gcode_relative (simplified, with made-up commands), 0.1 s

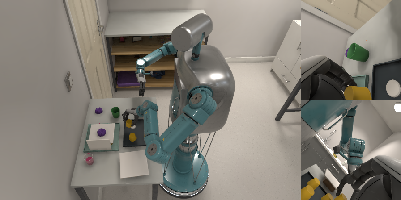R 325 -146 156, 12 62 -78, -8 79 61, 57, tips 15 11 125, 21 83 126, 4 83 125. L 406 39 89, 31 19 -93, -72 69 -10, 34, tips 15 -20 125, 21 -70 126, 3 -69 126. Base. Camera 311 892 1118, -3 -71 -70, -100 5 -1

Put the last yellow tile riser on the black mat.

T1 G91 G1 X0.0 Y0.0 Z0.0 A0.0 B0.0 C0.0 S57.1
T2 G91 G1 X-5.0 Y-7.8 Z-8.3 A0.0 B0.0 C-0.8 S19.4
